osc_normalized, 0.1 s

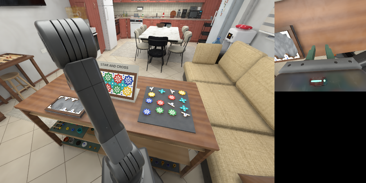R 470 157 79, 0 1 -100, -50 -87 -1, 34. Base. Camera -86 -17 633, 75 -16 -64, -21 -98 0

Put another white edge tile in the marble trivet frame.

[-0.040, -0.140, 0.002, -0.007, 0.003, -0.021, 0.39, 0.000, 0.000, 0.000]
